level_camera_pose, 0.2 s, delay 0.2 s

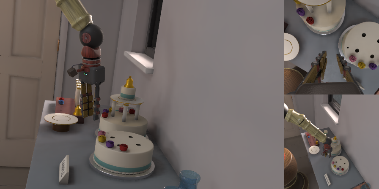R -131 363 1170, 10 99 10, 74 -1 -67, 34. Base. Camera 509, 3 22 97, 99 -15 0
R467591543510599510574499433034 B500500500

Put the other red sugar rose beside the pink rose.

R452593565511599509565500424034
